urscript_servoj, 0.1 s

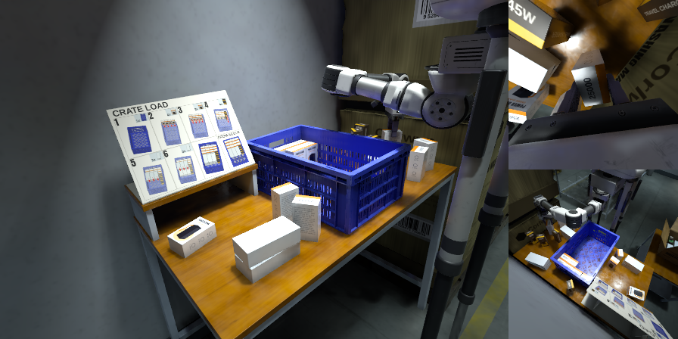R joints -9 102 95 112 81 81 -147, 554 -336 951, 0 0 -100, 70 -71 0, 47. Torso joints 674. Base. Camera -55 861 1327, 76 -53 -39, -60 -80 -9
servoj([-0.1575, 1.7748, 1.6548, 1.9607, 1.4135, 1.4144, -2.5645])
rq_move(145)
set_torso([0.674])
set_base([0.000, 0.000, 0.0000])

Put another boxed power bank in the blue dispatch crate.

servoj([-0.2043, 1.8305, 1.5441, 1.9663, 1.3284, 1.4976, -2.4425])
rq_move(159)
set_torso([0.675])
